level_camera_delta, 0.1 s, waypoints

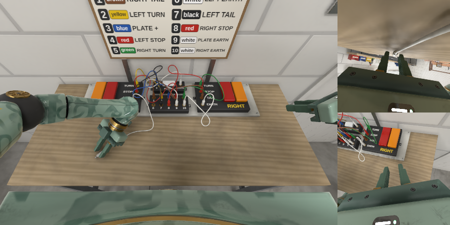R 402 396 278, -24 79 56, 91 -1 41, 26. L -271 587 194, -57 57 -59, 72 -1 -70, 26. Base. Head 0 57. Camera 606, 0 84 54, 100 0 0

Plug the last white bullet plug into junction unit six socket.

R501500500 L500507499500500500500 B500500500 E498500
